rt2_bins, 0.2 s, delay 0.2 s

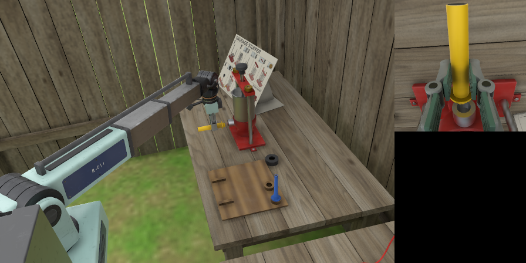R 666 -549 77, 0 -1 -100, 100 -3 0, 20. Base. Camera -569 -367 936, 82 -7 -57, -17 -98 -13

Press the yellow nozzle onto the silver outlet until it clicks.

0 128 128 128 129 128 129 255 128 128 128
